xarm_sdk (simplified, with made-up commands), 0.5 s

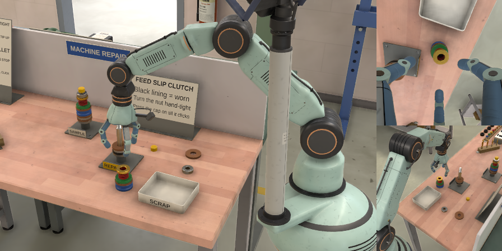R 393 445 153, -4 9 -100, -36 93 9, 80, tips 0 -54 147, 39 22 146, -38 22 145. Base. Camera -838 962 1000, 73 -46 -50, -52 -85 1
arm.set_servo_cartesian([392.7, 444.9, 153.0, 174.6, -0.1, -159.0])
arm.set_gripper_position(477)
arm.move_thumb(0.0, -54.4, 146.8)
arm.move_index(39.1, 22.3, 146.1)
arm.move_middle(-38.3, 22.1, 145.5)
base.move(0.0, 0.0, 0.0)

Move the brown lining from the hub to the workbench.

arm.set_servo_cartesian([450.8, 416.4, 207.2, 165.7, -0.3, -150.6])
arm.set_gripper_position(234)
arm.move_thumb(0.0, -33.5, 135.0)
arm.move_index(19.6, 11.3, 133.0)
arm.move_middle(-19.0, 10.8, 132.4)
